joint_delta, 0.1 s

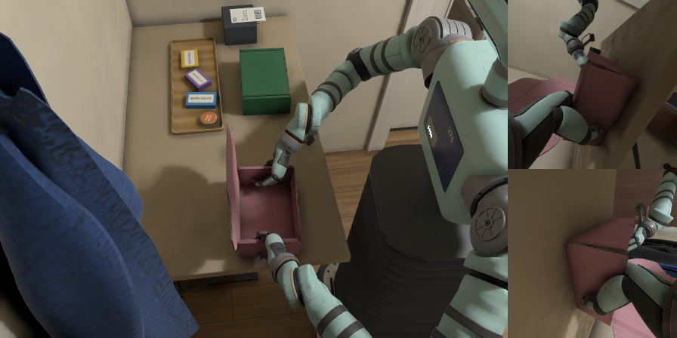R joints 22 42 -42 120 42 -56 -29, 446 -108 888, 73 -8 -68, 3 100 -8, 4, tips 12 30 103, 17 47 104, 4 47 104. L joints 31 54 -50 110 77 -29 -39, 443 104 887, 46 -25 -85, -9 94 -32, 5, tips 12 -33 103, 18 -49 104, 3 -52 105. Torso joints 297. Base. Camera 457 596 1881, 0 -59 -80, -100 1 -1

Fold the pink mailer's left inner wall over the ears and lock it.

R492496499490479522486496t505523490i500487494m500495497 L502504491489542531451495t504487495i500506498m500506498 B500500500
